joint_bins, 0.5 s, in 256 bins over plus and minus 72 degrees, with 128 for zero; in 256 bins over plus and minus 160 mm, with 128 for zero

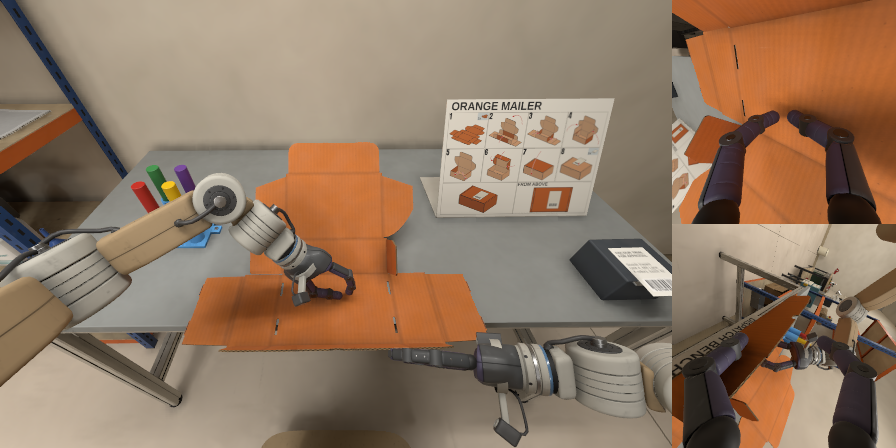R joints 62 71 -112 134 4 6 25, 255 -107 864, 20 93 -32, -25 36 90, 82, tips 0 -51 146, 0 48 147. L joints 65 14 -64 82 -72 -11 59, 403 -14 802, -1 -58 -82, -8 81 -58, 8, tips 0 12 145, 0 -13 147. Torso joints 428. Base. Head 0 45. Camera 108 -1 1299, 71 0 -71, 0 -100 0

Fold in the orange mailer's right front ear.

137 135 135 114 113 149 133 160 128 129 128 128 128 128 128 128 128 128 128 128 128 55 128 128 127 128 128 128 128 128 128 128 128 128
